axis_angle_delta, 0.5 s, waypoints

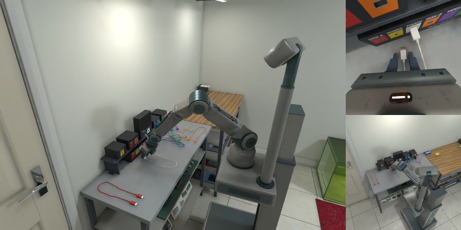R 649 121 30, 47 -15 -87, -31 -95 0, 27. Base. Camera 65 1116 848, 33 -85 -42, -93 -36 0

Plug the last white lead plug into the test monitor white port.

position: 0.0 0.1 -1.5; rotation: -0.63 0.36 0.68 0.2
base: 0.0 0.0 0.0
